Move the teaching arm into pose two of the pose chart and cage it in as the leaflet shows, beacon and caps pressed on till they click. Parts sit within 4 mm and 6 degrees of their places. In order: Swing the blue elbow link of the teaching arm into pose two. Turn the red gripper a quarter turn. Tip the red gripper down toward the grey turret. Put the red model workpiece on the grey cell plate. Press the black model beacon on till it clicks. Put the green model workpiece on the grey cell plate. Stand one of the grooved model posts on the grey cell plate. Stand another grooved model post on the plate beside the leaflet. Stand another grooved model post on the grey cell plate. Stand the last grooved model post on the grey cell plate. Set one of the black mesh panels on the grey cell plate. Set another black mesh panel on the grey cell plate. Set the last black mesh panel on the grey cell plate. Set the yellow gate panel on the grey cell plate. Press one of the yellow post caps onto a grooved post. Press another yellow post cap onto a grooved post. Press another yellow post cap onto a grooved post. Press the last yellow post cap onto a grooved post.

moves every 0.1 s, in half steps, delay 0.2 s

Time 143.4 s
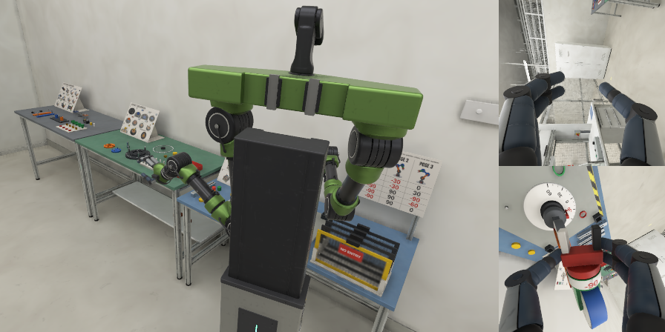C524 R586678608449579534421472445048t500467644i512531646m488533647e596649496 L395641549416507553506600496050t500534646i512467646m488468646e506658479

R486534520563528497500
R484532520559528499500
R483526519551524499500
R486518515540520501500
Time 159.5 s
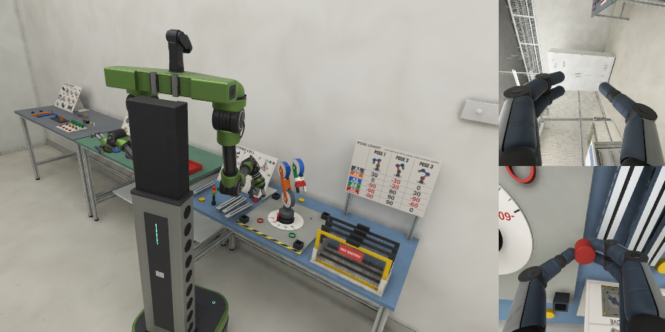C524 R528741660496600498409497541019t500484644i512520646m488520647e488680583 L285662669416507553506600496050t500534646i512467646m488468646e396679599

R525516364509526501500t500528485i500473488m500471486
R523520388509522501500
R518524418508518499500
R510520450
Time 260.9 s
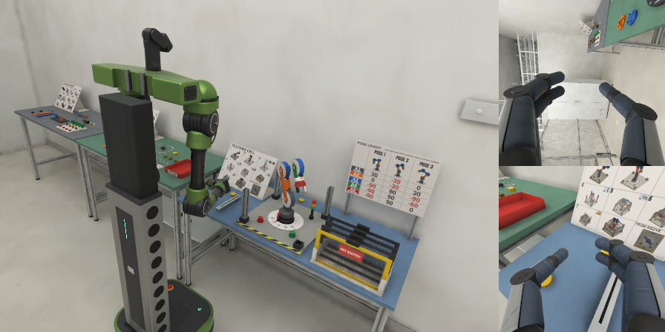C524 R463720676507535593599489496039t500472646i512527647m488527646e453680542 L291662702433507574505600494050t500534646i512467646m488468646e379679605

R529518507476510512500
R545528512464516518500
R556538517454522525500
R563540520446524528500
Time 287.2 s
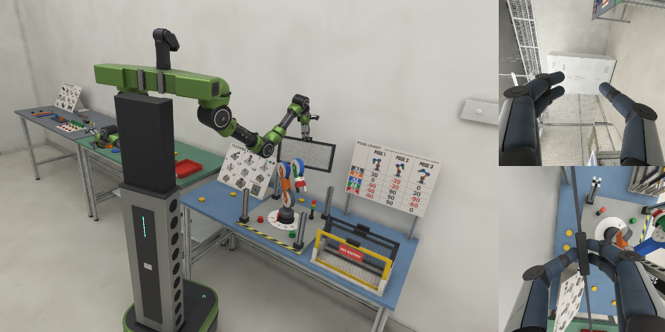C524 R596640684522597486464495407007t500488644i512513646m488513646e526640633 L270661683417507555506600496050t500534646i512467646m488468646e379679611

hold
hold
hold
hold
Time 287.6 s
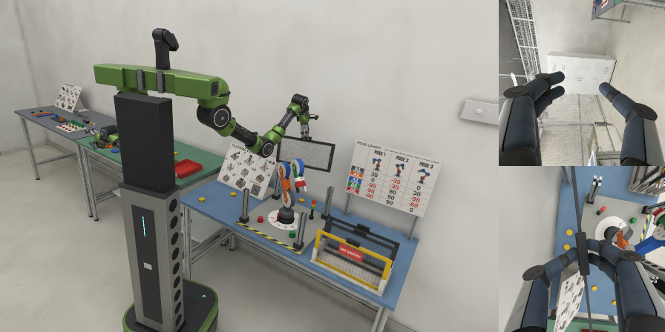C524 R595640685522597486464495407007t500488644i512513646m488513646e526640633 L269662684417507555506600496050t500534646i512467646m488468646e379679611

hold
hold
R499502485500510500500
R504508471500520500500t500527485i500472485m500472485
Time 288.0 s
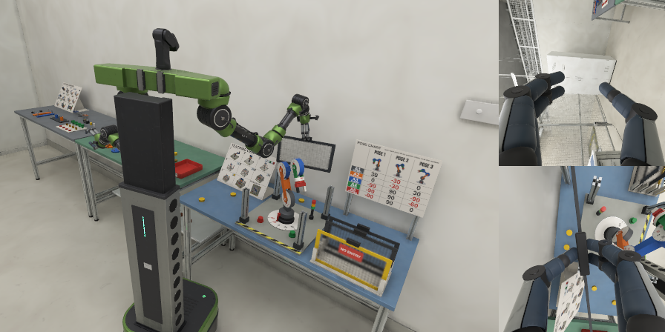C524 R596640685522597486464495407007t500488644i512513646m488513646e526640633 L270662683417507555506600496050t500534646i512467646m488468646e379679611

R511518453498532501500
R512526446496538501500
R510534452496536500500
R506536464497530499500
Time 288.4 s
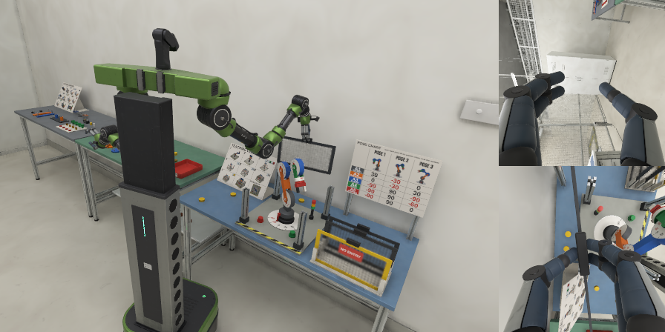C524 R597642680520597484454495411007t500488644i512513646m488513646e525642631 L270662683417507555506600496050t500534646i512467646m488468646e379679611

R501526480
R498514490
hold
hold
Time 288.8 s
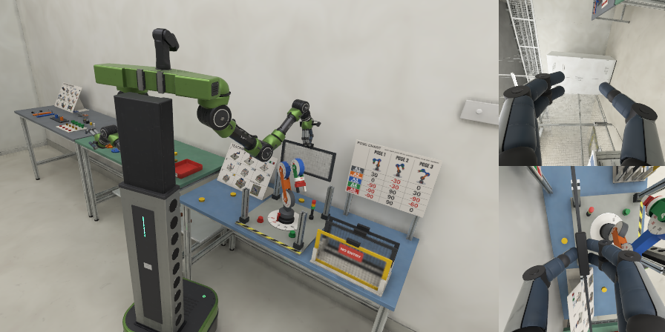C524 R598648675517596480441493419007t500488644i512513646m488513646e524645629 L270662683417507555506600496050t500534646i512467646m488468646e379679611

hold
R499506496
R498516494
R498520494
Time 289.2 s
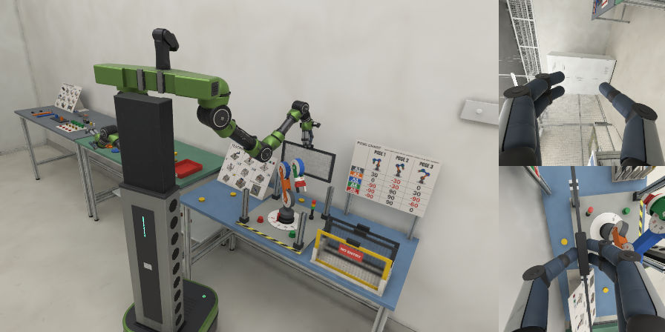C524 R598648675517596479440494420007t500488644i512513646m488513646e524645629 L270662683417507555506600496050t500534646i512467646m488468646e379679611

R497520497
R497518497
R497516499
R497514499
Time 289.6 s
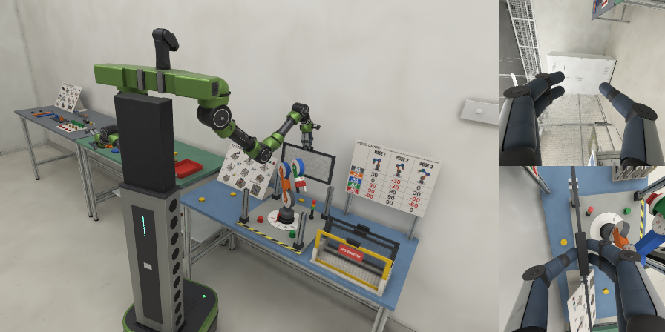C524 R598652674517596479440493420007t500488644i512513646m488513646e523647628 L270662683417507555506600496050t500534646i512467646m488468646e379679611

R497512499
R497508497
hold
hold
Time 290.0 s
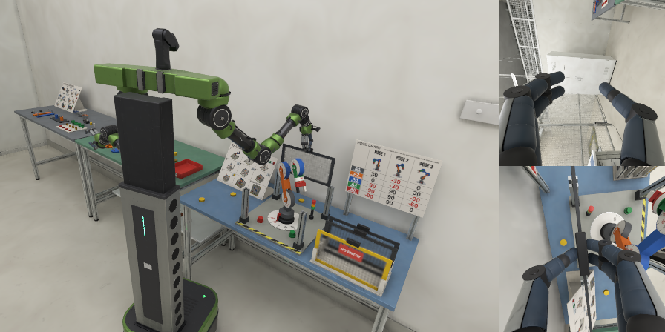C524 R598654675517596479440493420007t500488644i512513646m488513646e522648627 L270662683417507555506600496050t500534646i512467646m488468646e379679611

hold
R497522499
R497546499501500502500
R497570499
R497582499
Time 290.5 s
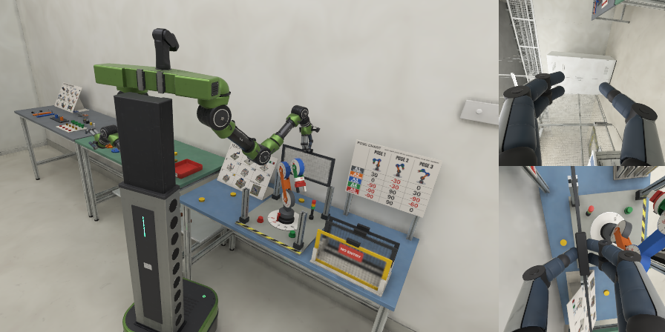C524 R598656674517596479440494420007t500488644i512513646m488513646e521650626 L270662683417507555506600496050t500534646i512467646m488468646e379679611

R497590499
R497592499
R497594497
R497592499t500527486i500472484m500472484
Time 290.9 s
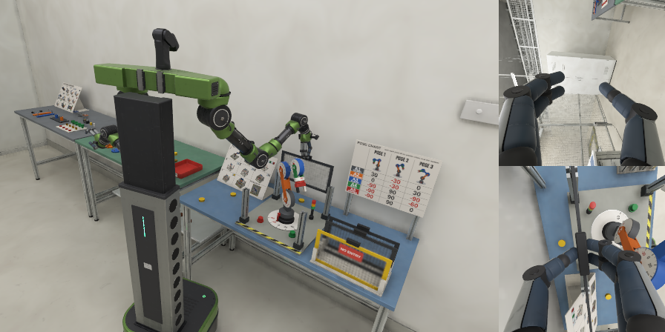C524 R598670675516596479440493420007t500488644i512513646m488513646e518654623 L270662683417507555506600496050t500534646i512467646m488468646e379679611

R497594497
R497592499
R497586497
R497574497
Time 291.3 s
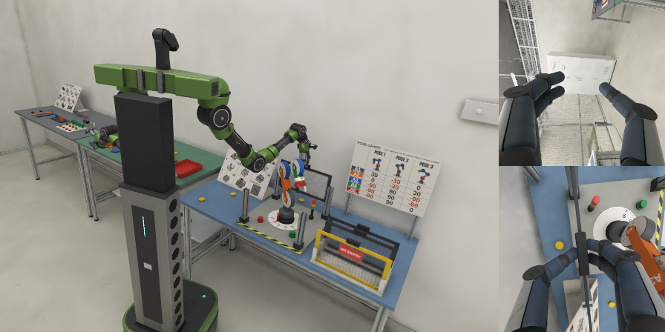C524 R598685674516596479440493420007t500488645i512512646m488512646e514658620 L270662683417507555506600496050t500534646i512467646m488468646e379679611

R497556497
R497540499
R497530499
R497524499
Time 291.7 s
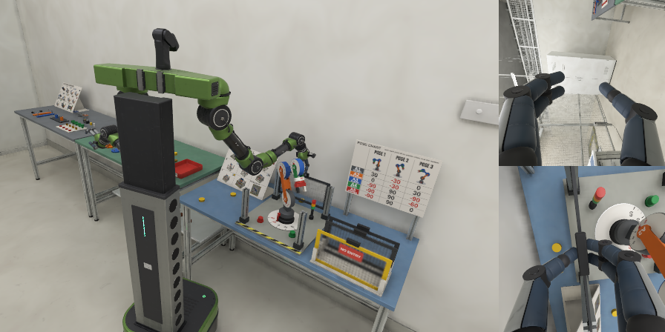C524 R598697674516597480440493420007t500488645i512512646m488512646e512661619 L270662683417507555506600496050t500534646i512467646m488468646e379679611

hold
hold
hold
hold
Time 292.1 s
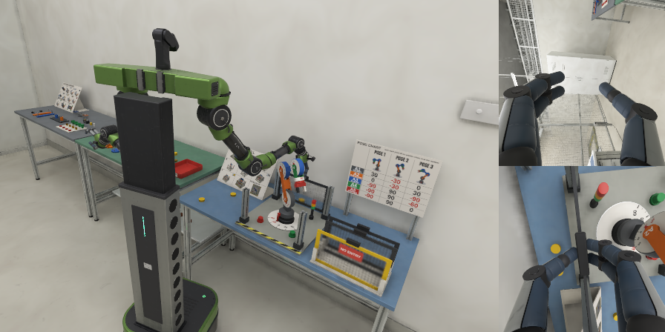C524 R598701675517597480440493420007t500488645i512512646m488512646e512661619 L270662683417507555506600496050t500534646i512467646m488468646e379679611

hold
Rt500521490i500478489m500478489
Rt500507497i500492497m500492497
Rt500499500i500501500m500501500
Rt500498500i500502500m500502500
R499498498t500497500i500503500m500503500
Rt500497500i500503500m500503500
Rt500497500i500503500m500503500
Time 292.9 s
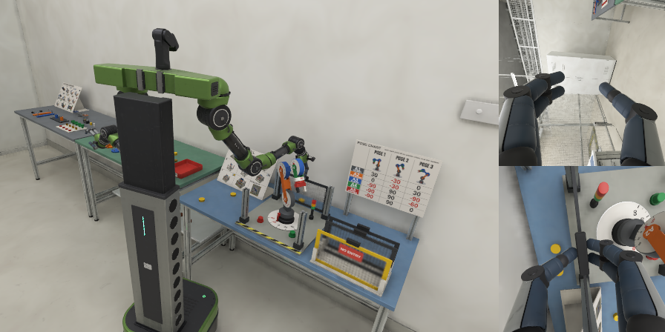C524 R598701674516596480441493420013t500485645i512515646m488515647e512661619 L270662683417507555506600496050t500534646i512467646m488468646e379679611

hold
Rt500498500
Ri500501500m500501500
R497494499t500495500i500504500m500504500
R494480502t500494500i500506500m500506500
R489460506
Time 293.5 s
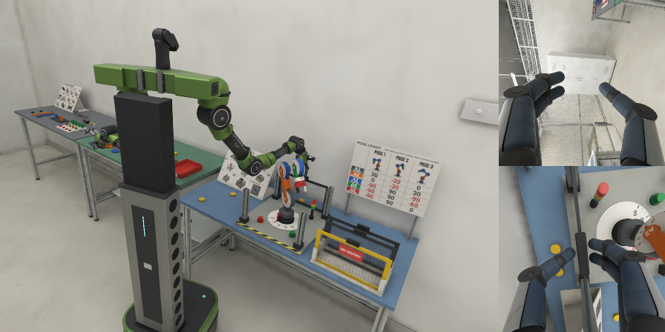C524 R598701674516597480440493420019t500481645i512518646m488518647e512661619 L270662683417507555506600496050t500534646i512467646m488468646e379679611

R485432512
R480410509i500499500m500499500
R469406486503496503500t500505499i500495499m500495499
R461412457505490507500t500501500i500498500m500498500
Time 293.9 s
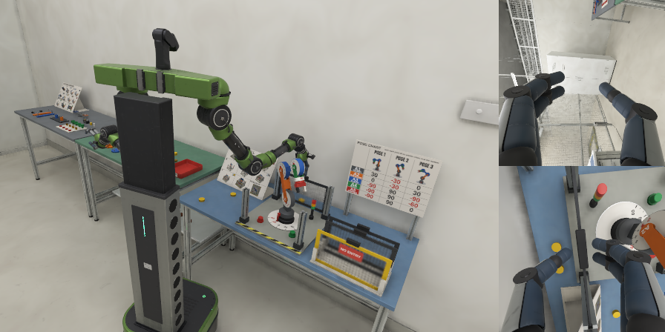C524 R597694676517597480441493420030t500476645i512523647m488523647e512660620 L270662683417507555506600496050t500534646i512467646m488468646e379679611

R460432442505488509500t500508498i500494498m500494498
R464450443505490509500t500499501i500501501m500501501
R477470460503494508500
Ri500503501m500503501
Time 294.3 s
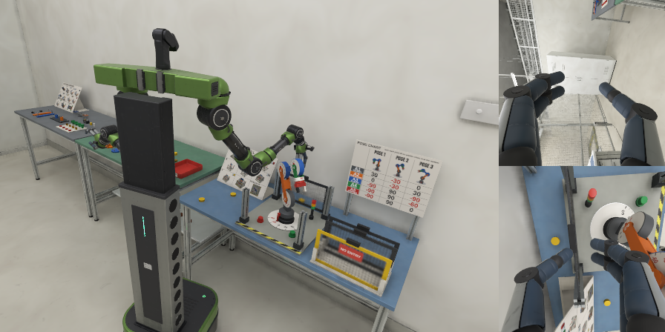C524 R591681671515597483444494417022t500480644i512519646m488519646e511662617 L269662683417507555506600496050t500534646i512467646m488468646e379679611

hold
hold
hold
R497498497
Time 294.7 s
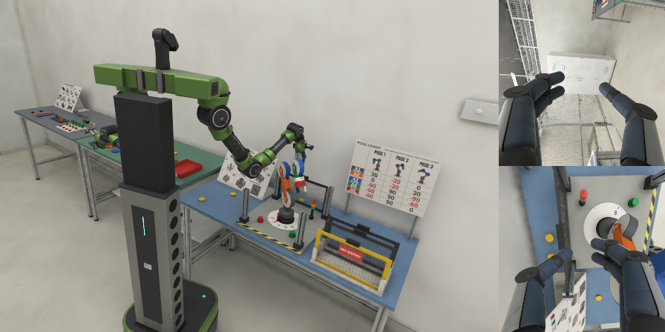C524 R589679667513598484446493416026t500478645i512521647m488521647e511663615 L270662683417507555506600496050t500534646i512467646m488468646e379679611

hold
B497495498
B493487494
B488477489
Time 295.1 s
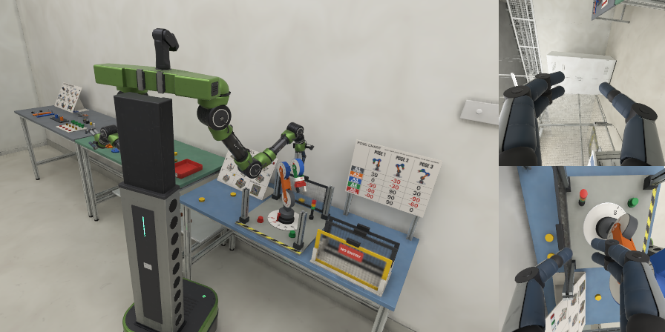C524 R589679667513598484446493416027t500478645i512521647m488521647e512663614 L270662683417507555506600496050t500534646i512467646m488468646e379679611

B483469485
B478461481
B474454478
B471449476
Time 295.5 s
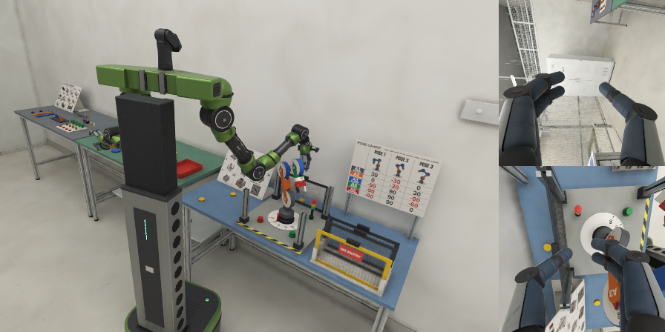C524 R600678651512598483443493418027t500478645i512521647m488521647e522663599 L281662679419507558506600495050t500534646i512467646m488468646e390679600

B469446474
B468444473
B467442472
B467443472
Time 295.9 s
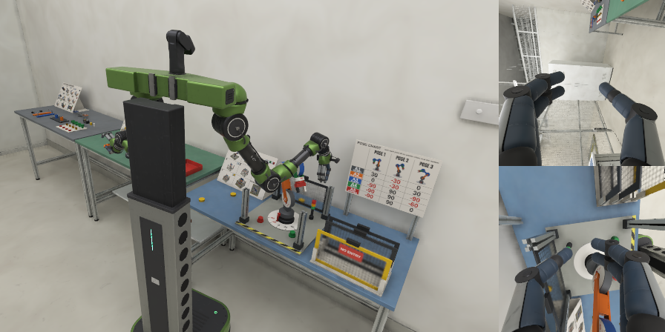C524 R621679615511598483437493423027t500478645i512521647m488521647e540663568 L306662668423507564505600495050t500534646i512467646m488468646e409679581

B469445473
B471449475
B474454478
B477460481
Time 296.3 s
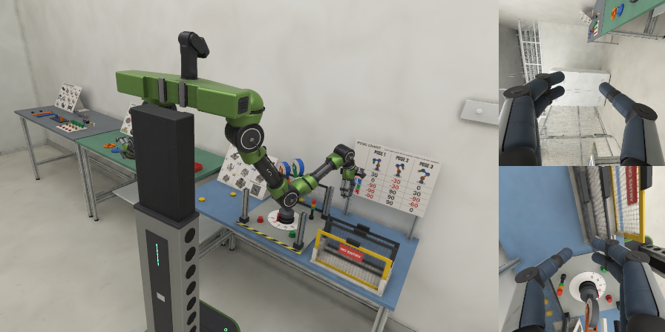C524 R641679574509598482431493428027t500478645i512521647m488521647e556663536 L331661653429507570505600495050t500534646i512467646m488468646e426679559

B482468484
B487476488
B492485493
hold
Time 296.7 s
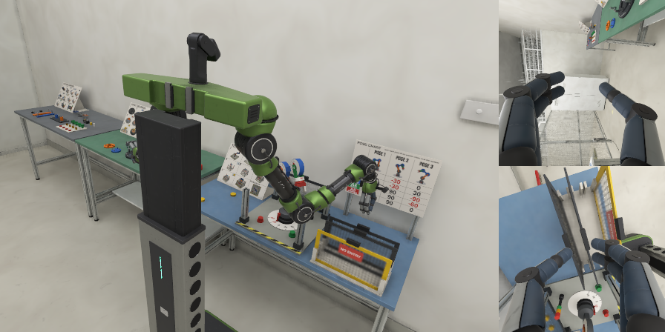C524 R652679547508598482427493432027t500478645i512521647m488521647e564663516 L347661643433507574505600495050t500534646i512467646m488468646e435679545

hold
hold
hold
hold
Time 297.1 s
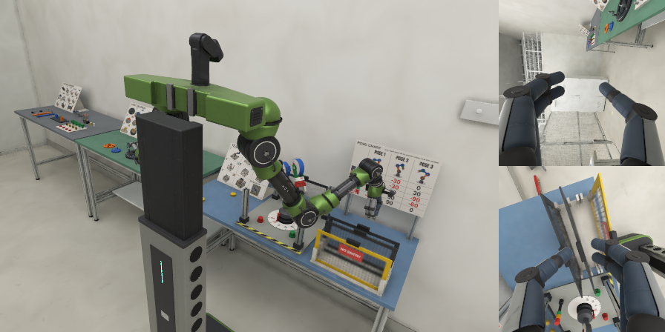C524 R654679544508598481426493433027t500478645i512521647m488521647e565663514 L349662642434507574505600494050t500534646i512467646m488468646e436679544

hold
hold
hold
hold
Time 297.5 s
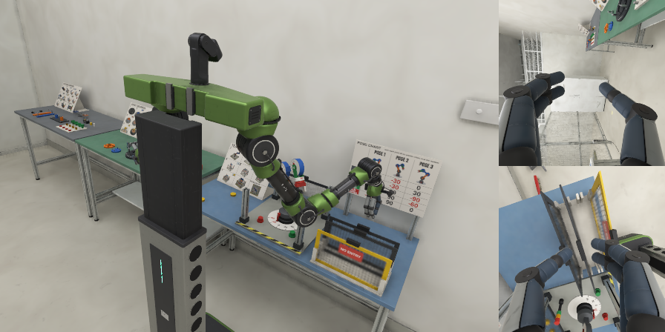C524 R654679543508598481426493433027t500478645i512521647m488521647e565663514 L349662642434507574505600495050t500534646i512467646m488468646e436679544

hold
hold
hold
hold
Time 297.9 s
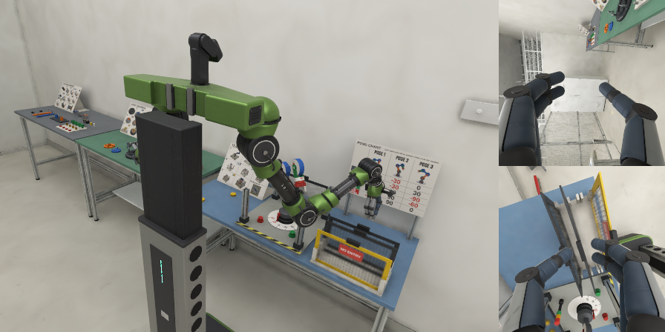C524 R654679544508598481426493433027t500478645i512521647m488521647e565663514 L349662642434507574505600494050t500534646i512467646m488468646e436679544

R499514516505494504500
R501532536512486506500
R504554561520478511500
R504568575525472514500
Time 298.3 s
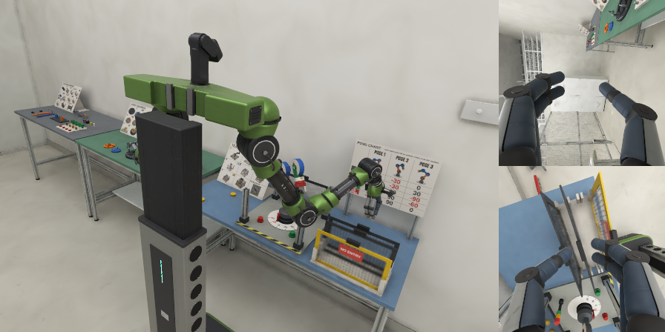C524 R654680545507598483427493432027t500478645i512521647m488521647e565663514 L349662642434507574505600494050t500534646i512467646m488468646e436679544

R505566573525474514500
R504556561522478511500
R502536540516486506500
hold
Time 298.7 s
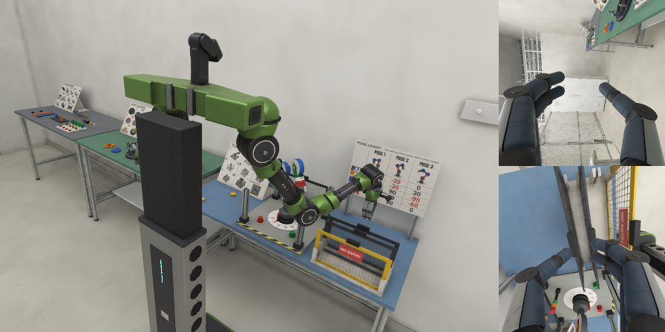C524 R655690556501600495438497422027t500478645i512521647m488521647e567661515 L349662642434507574505600494050t500534646i512467646m488468646e436679544

hold
hold
hold
hold
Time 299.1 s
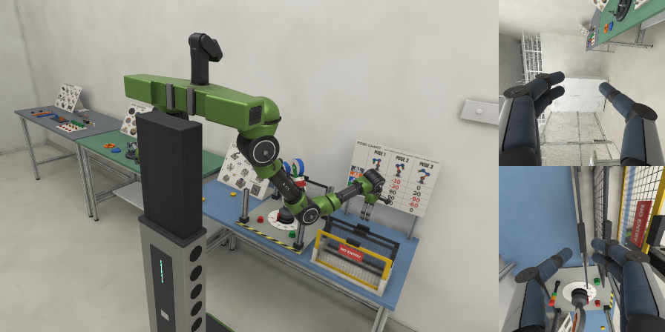C524 R655693560500600500441500419027t500478645i512521647m488521647e567661515 L349662642434507574505600494050t500534646i512467646m488468646e436679544

R497522500
R494544499
R494560499
R494562499502500499500
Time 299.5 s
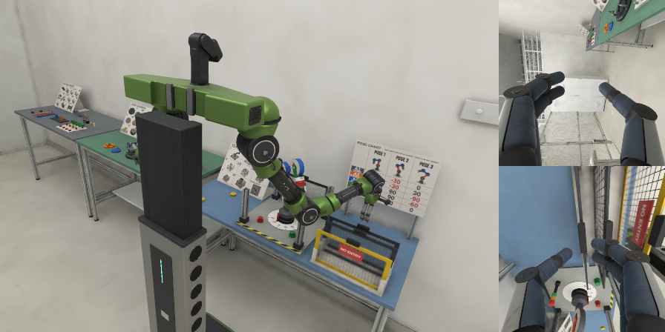C524 R655696560500600500442500419027t500478645i512521647m488521647e567661515 L349662642434507574505600494050t500534646i512467646m488468646e436679544

R496558498
R497552500
R497536500
hold
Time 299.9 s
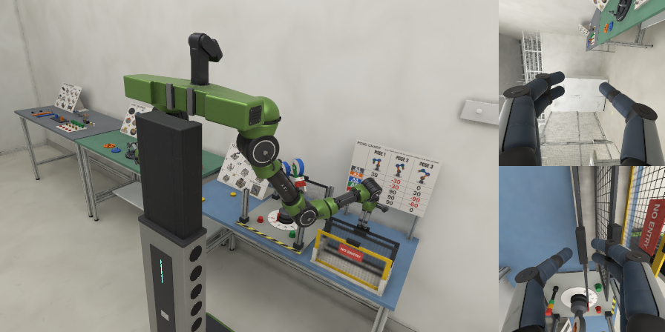C524 R655706560500600501442501419027t500478645i512521647m488521647e565663514 L349662642434507574505600494050t500534646i512467646m488468646e436679544

hold
Rt500504500i500496500m500496500
Rt500505500i500495500m500495500
Rt500505500m500495500
